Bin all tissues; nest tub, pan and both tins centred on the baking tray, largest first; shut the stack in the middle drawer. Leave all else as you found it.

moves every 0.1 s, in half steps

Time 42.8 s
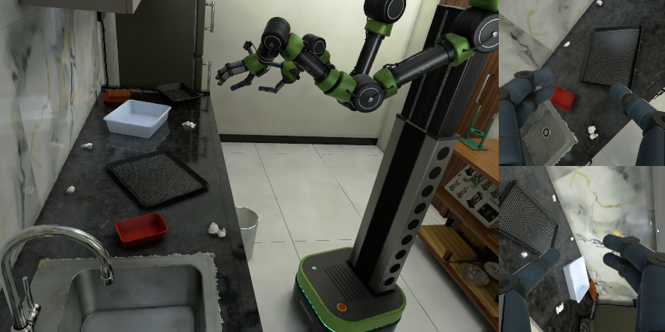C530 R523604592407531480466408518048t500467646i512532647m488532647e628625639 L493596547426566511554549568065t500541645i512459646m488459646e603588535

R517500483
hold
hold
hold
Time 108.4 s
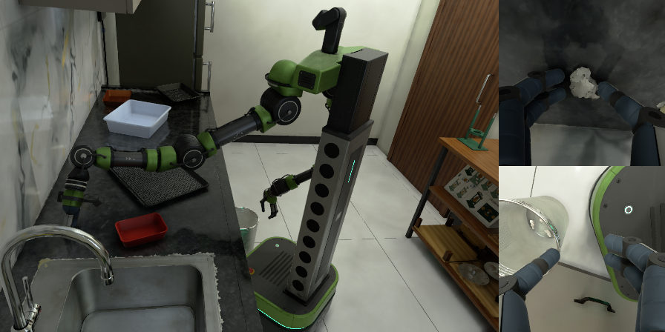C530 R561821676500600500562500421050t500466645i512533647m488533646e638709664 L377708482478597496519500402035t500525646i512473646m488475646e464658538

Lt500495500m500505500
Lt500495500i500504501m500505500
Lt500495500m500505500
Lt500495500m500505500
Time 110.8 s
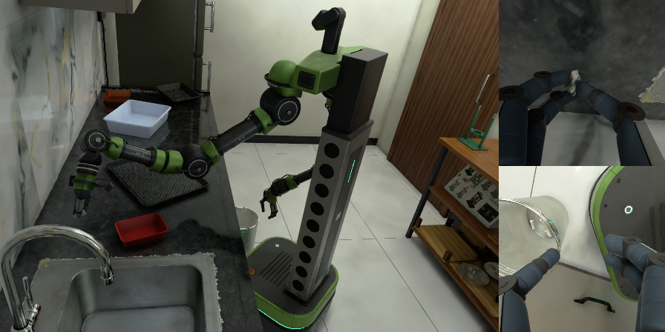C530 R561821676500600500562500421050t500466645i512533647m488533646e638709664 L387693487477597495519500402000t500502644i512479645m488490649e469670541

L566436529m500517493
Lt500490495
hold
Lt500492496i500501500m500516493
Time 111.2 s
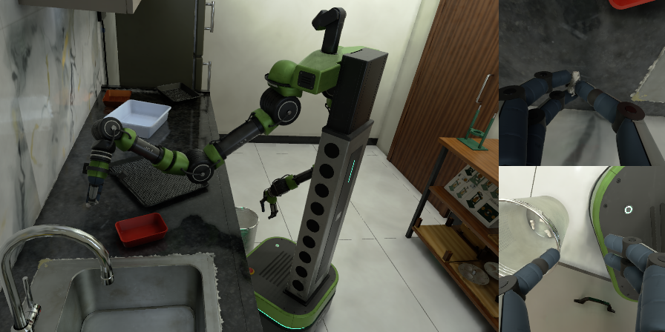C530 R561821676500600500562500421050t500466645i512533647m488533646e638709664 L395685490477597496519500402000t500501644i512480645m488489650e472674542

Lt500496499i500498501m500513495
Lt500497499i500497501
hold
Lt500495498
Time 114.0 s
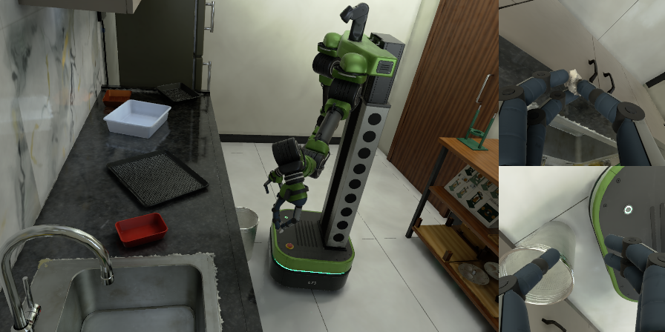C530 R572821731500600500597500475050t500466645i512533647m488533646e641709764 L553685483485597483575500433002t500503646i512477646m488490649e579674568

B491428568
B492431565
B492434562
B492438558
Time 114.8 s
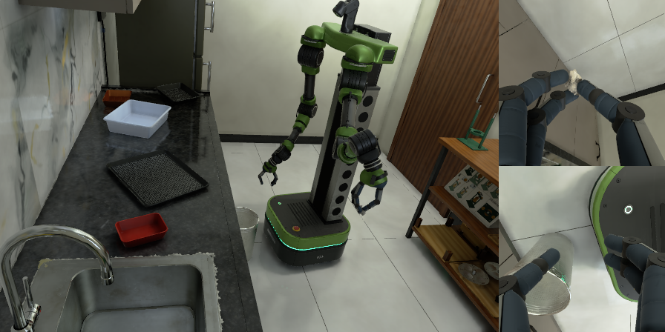C530 R564821757500600499600500508050t500466645i512533647m488533646e617709813 L625684517491597479592500461002t500503646i512477646m488490649e624674607

B495465532
B495472526
B497479519
B498487513
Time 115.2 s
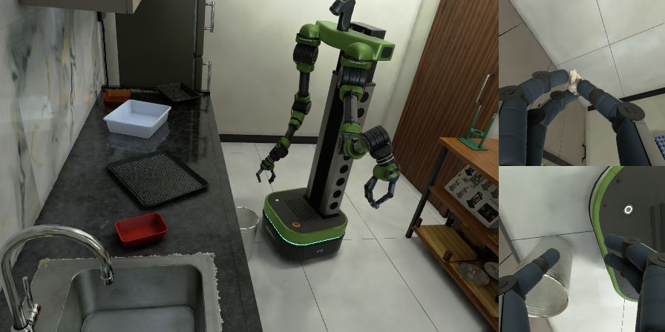C530 R561821763500600499599500514050t500466645i512533647m488533646e610709823 L638684527492597478594500467002t500503646i512477646m488490649e632674618

B499494506
B501495502
B505488500
B509478500
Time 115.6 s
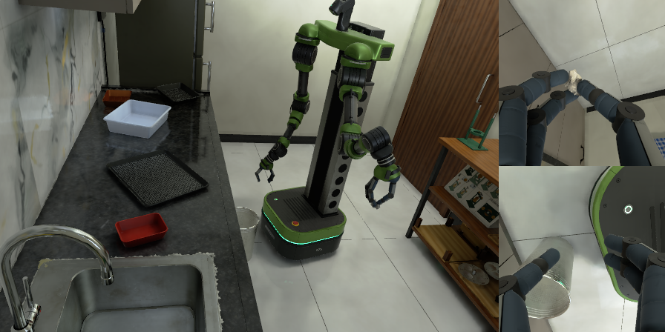C530 R558820765499600500599501515050t500466645i512533647m488533646e607709826 L638686529492597479595501468002t500503646i512477646m488490649e632674621

B513467499
B516458499
B519450499
L500498502 B522444500
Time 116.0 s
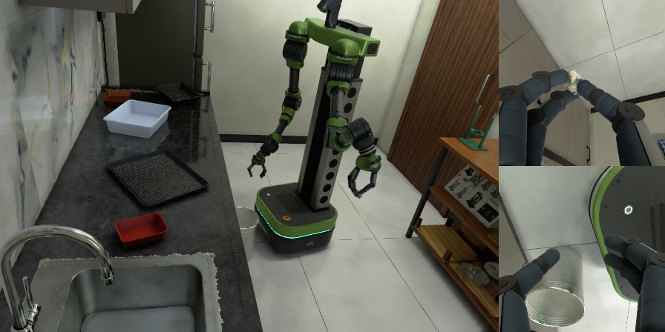C530 R545821779500600500599500515050t500466645i512533647m488533646e595709838 L623685544493597479595500468002t500503646i512477646m488490649e619674633

B524439499
B525436499
B526434499
B526434500
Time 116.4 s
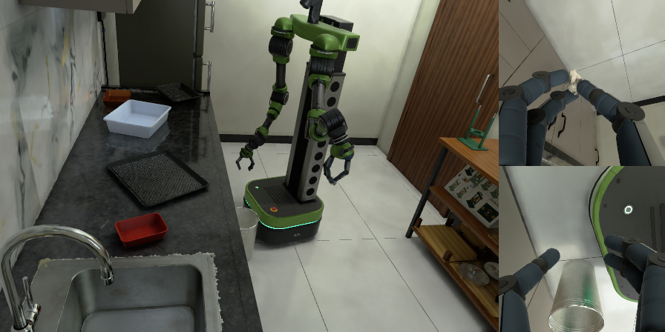C530 R524821799500600500599500515050t500466645i512533647m488533646e575709858 L603685563493597479595500467002t500503646i512477646m488490649e599674653

B526435500
B524439499
B522444499
B519450499
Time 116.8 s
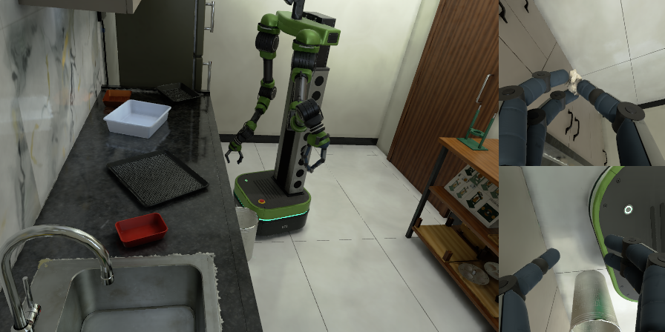C530 R505821818500600499599500515050t500466645i512533647m488533646e556709877 L583685582493597479595500467002t500503646i512477646m488490649e579674672

B517458500
B513467500
B510476500
B505486499
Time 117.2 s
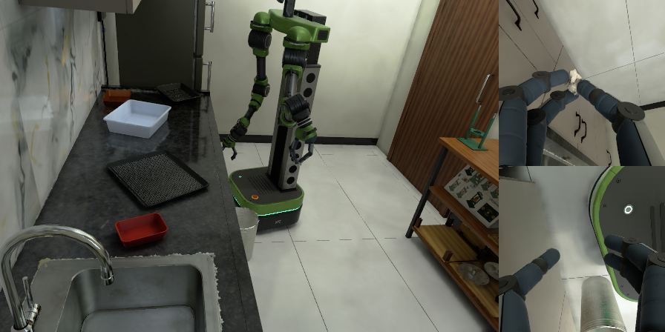C530 R495821828500600499599500515050t500466645i512533647m488533646e545709888 L573684592493597478595500467002t500503646i512477646m488490649e568674683

hold
hold
hold
hold
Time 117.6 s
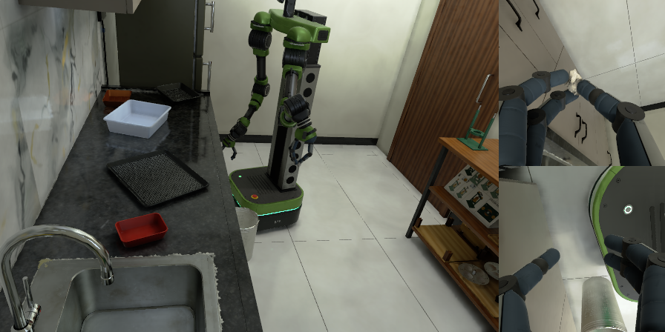C530 R496821828500600500599500514050t500466645i512533647m488533646e544709889 L574685592492597479594500467002t500503646i512477646m488490649e567674684

hold
hold
hold
hold
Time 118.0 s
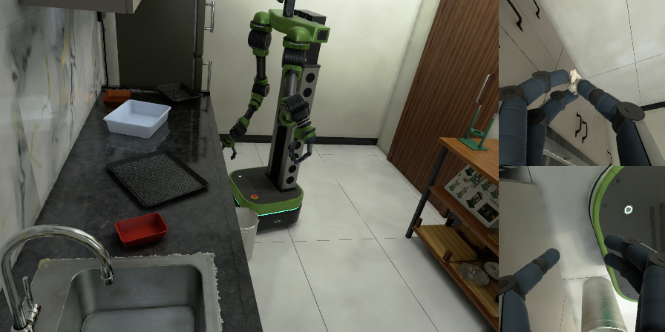C530 R495821828500600500599500514050t500466645i512533647m488533646e544709889 L573685592493597479594500467002t500503646i512477646m488490649e567674684

L486536537502502500500
L472574572502504498500
L456608601504506497500
L454618609504508497500
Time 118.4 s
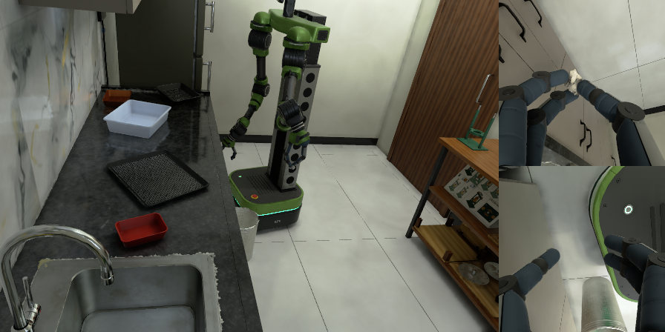C530 R495821828500600500599500514050t500466645i512533647m488533646e544709889 L568696603493598480594499465002t500503646i512477646m488490649e566683692

L454622611504508497500
L456624611506508497500
L457626609506506497500
L457626607506506497500
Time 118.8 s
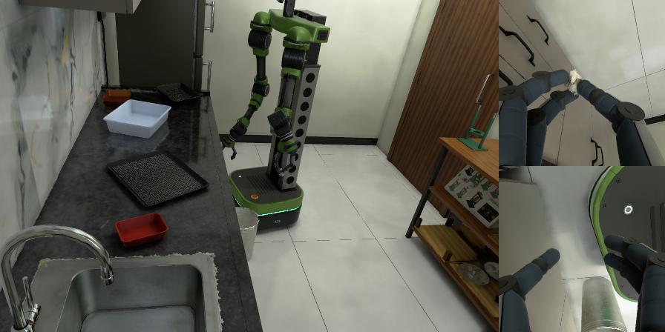C530 R495821828500600500599500514050t500466645i512533647m488533646e544709889 L561717620494598482592499461002t500503646i512477646m488490649e564698710

L457626607506506497500
L457626607506506499500
L457626607506508499500
L457628607506508499500
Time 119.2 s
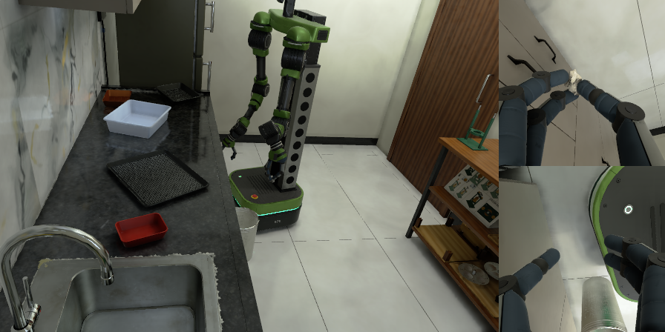C530 R495821828500600500599500514050t500466645i512533647m488533646e544709889 L555735635495599485591499458002t500503646i512477646m488490649e565708729

L457628607506508497500
L459626606506508497500
L457624607506508497500
L457624607506508497500
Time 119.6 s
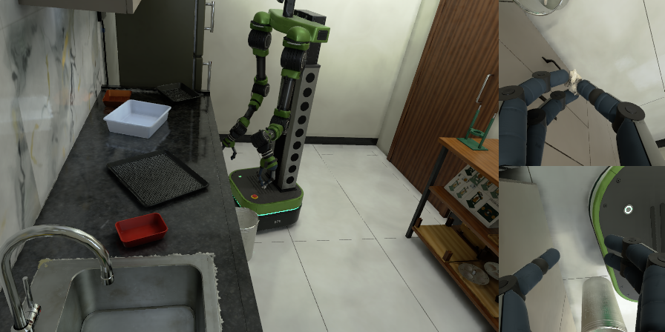C530 R495821828500600500599500514050t500466645i512533647m488533646e544709889 L548756652496599488589498454002t500503646i512477646m488490649e567713746

L456624609506510497500
L456624609508510499500
L456622609508512499500
L456622611508512499500t500493497
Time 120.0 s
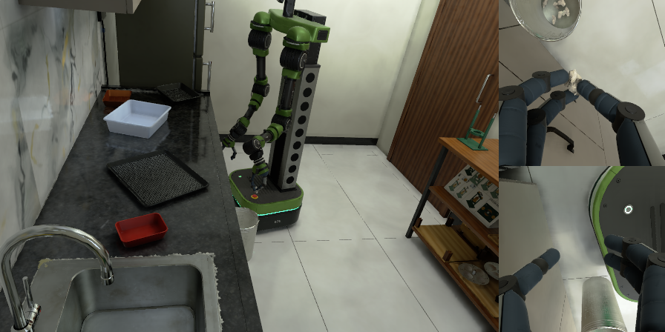C530 R495821829500600500599500514050t500466645i512533647m488533646e544709889 L540779672498600493586498449002t500503646i512477646m488490649e571714757

L456622609506512499500t500492496i500502499m500513494
L456624609508512499500t500491496i500503499m500514494
L455626605508512499500t500490495i500504499m500515493
L458630600508512497500t500489494i500504499m500516493
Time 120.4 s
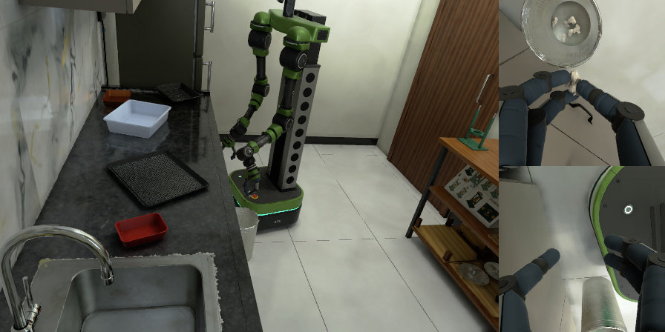C530 R495821829500600500599500514050t500466645i512533647m488533646e544709889 L533799689499600497582499443000t500502645i512479645m488490649e574714761

L464638587506512497500t500488494i500504499m500517493
L471638570506510499500
L481602546
L490556524504504501500m500518492
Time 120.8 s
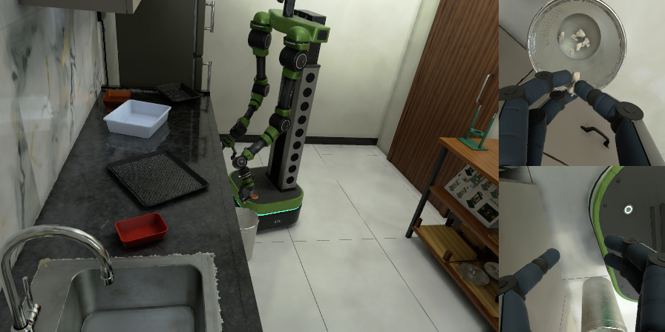C530 R495821829500600500599500514050t500466645i512533647m488533646e544709889 L529819700500600499579499439000t500500644i512480645m488489650e569714757

hold
Lt500492496i500502500m500517493
Lt500495498i500499500m500514494
Lt500496499i500498501m500514495
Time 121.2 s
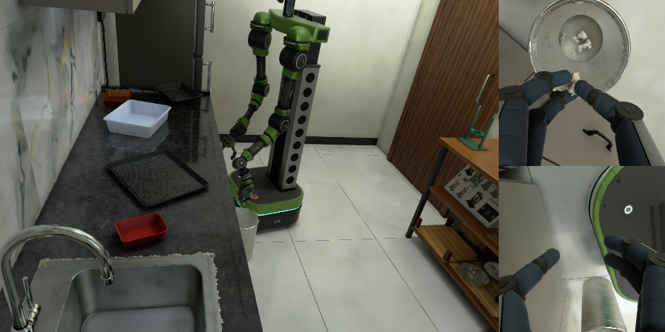C530 R495821829500600500599500514050t500466645i512533647m488533646e544709889 L528820701500600500579500438000t500501645i512479645m488489650e568714756

hold
L502500500
L502502498i500501500
L503502495
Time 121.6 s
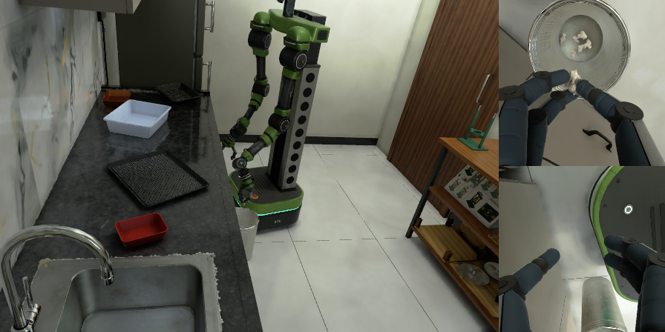C530 R495821829500600500599500514050t500466645i512533647m488533646e544709889 L528821701500600500579500438001t500502646i512478646m488490650e568714756

hold
hold
hold
hold
Lt500497498i500500499m500511495
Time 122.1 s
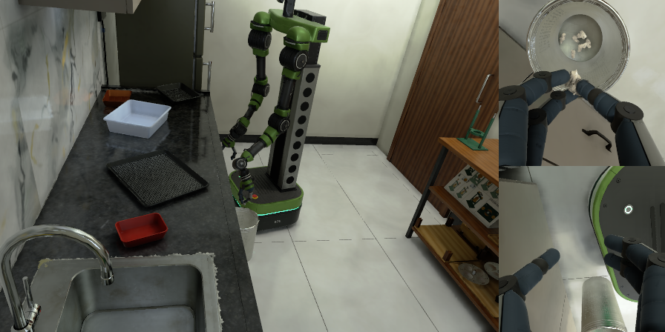C530 R495821829500600500599500514050t500466645i512533647m488533646e544709889 L529821700500600500579500438001t500502646i512478646m488490650e568714756

Lt500511500i500495500m500497497
Lt500524500i500491501m500484497
Lt500526500i500490501m500481498
Lt500522499m500480499
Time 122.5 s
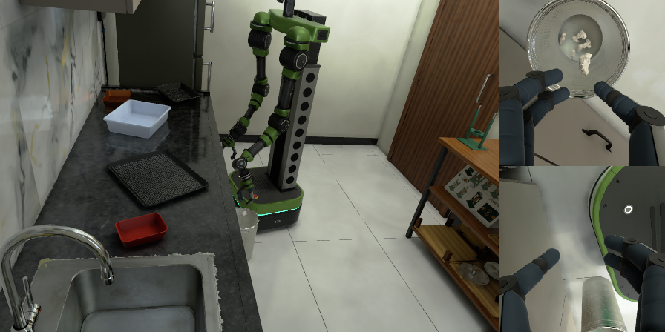C530 R495821829500600500599500514050t500466645i512533647m488533646e544709889 L529821700500600500579500438037t500526646i512470647m488476647e568714756

Lt500512499
hold
Lt500501500m500498500
L501474492498490511500
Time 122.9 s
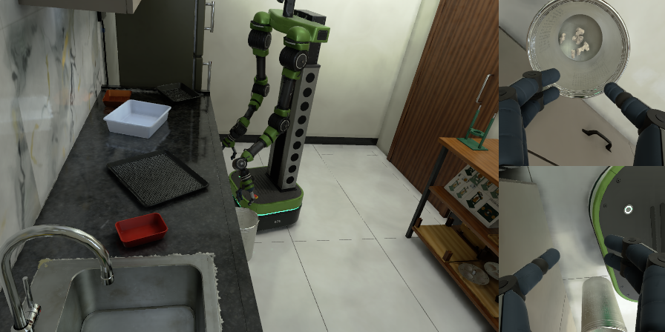C530 R495821829500600500599500514050t500466645i512533647m488533646e544709889 L529821700500600500579500438050t500534645i512468647m488467647e568714756

L504432475494470527500
L506392454491450542500
L510370439491436552500
L508364428491432554500
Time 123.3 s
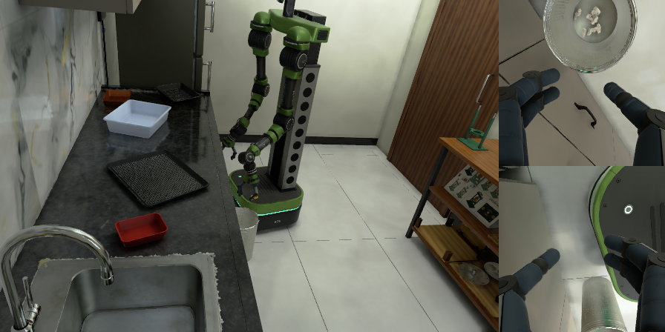C530 R495821829500600500599500514050t500466645i512533647m488533646e544709889 L529805693478597493590517461050t500534646i512467647m488467647e575714763

L507364422491430554500
L507366420493428552500
L505370420495426552500
L503372420498426549500t500492500i500508500m500509500
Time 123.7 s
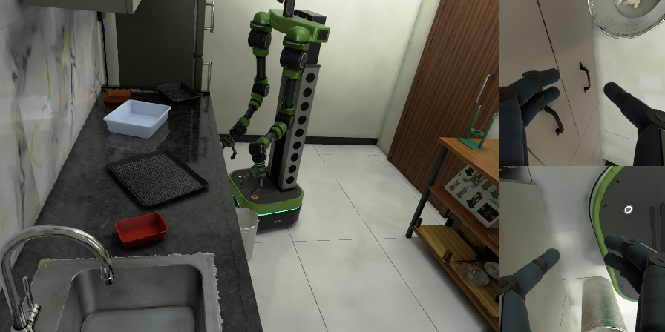C530 R495821829500600500599500514050t500466645i512533647m488533646e544709889 L529783680457587476590544497049t500534646i512468647m488467647e578714768

L499374421500426549500t500498500i500501500m500502500
L497376423502424546500t500494499i500505499m500505499
L496378426501424544500t500495500i500505500m500506500
L492380426503422542500i500505500m500505500
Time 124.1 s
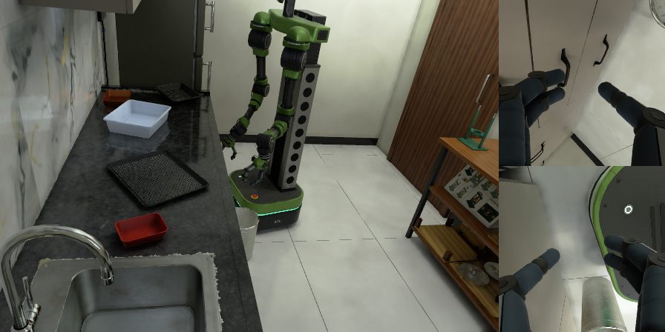C530 R495821829500600500599500514050t500466645i512533647m488533646e544709889 L528763667450575457569565532035t500526645i512474646m488475647e575714766

L490384429507422541500t500496500i500504500m500505500
L484386430509422541500i500501500m500502500
L482390432511422541500t500493498i500505499m500505499
L479390435513422538500t500499500i500501500m500501500
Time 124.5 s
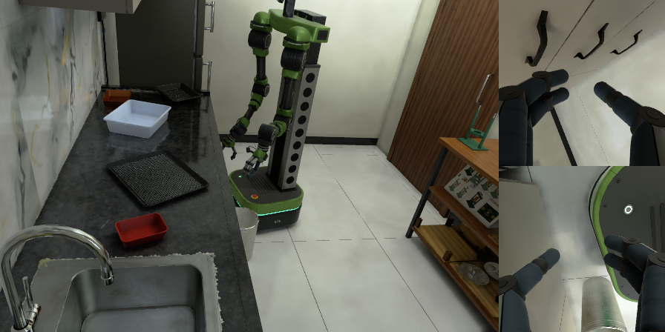C530 R495821829500600500599500514050t500466645i512533647m488533646e544709889 L525744655457567439533574559026t500521644i512478646m488479646e573714758

L475392435515422538500t500495499i500504499m500504499
L471396438517422538500t500502501i500500501m500499501
L467400439518420537500
L464404441520420535500
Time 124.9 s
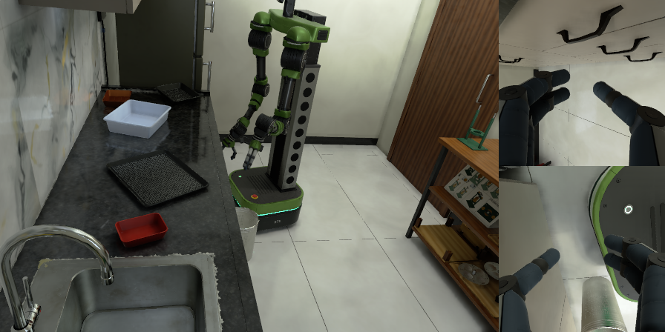C530 R495821828500600500599500514050t500466645i512533647m488533646e544709889 L521728644473566430488570570027t500522645i512478647m488479647e568713746

L458408442520420535500m500499500
L452412443522422535500
L448414444524422534500
L444418445526422534500
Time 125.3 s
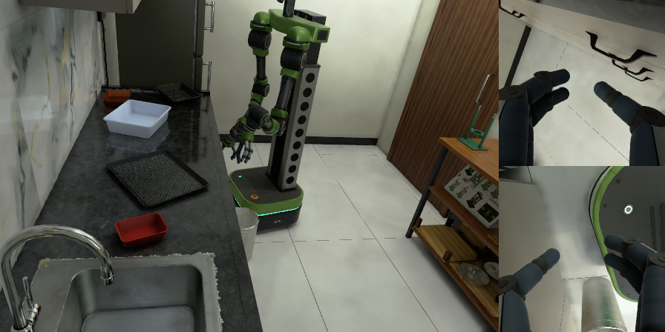C530 R495821828500600500599500514050t500466645i512533647m488533646e544709889 L513714634491572431446555564027t500523645i512478647m488478647e560708732

L438422446526422536500
L432428447526422536500
L428434445528422536500
L420440445528424536500
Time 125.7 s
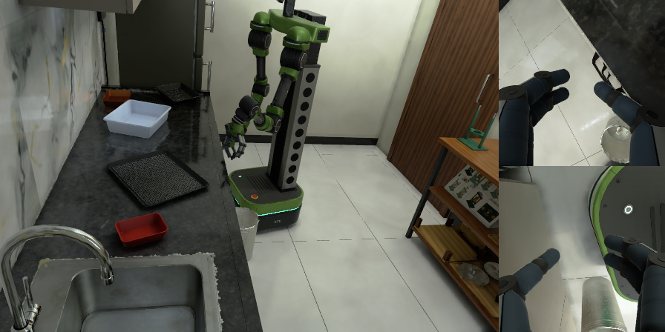C530 R495821828500600500599500514050t500466645i512533647m488533646e544709889 L504704627503580440418536544027t500523645i512478647m488478647e550699717

L415444443529424538500
L409450442529424538500
L405454441527424540500
L400460438527426540500
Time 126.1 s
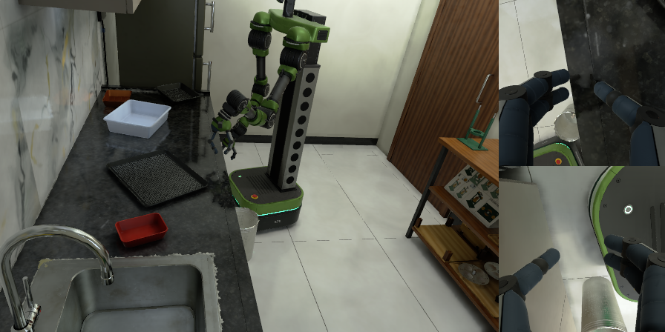C530 R495821828500600500599500514050t500466645i512533647m488533646e544709889 L487696616508591460401510503027t500523645i512478647m488478647e540687704

L396468436527428542500
L391476433526428544500
L389484432524428547500
L393494433524430549500
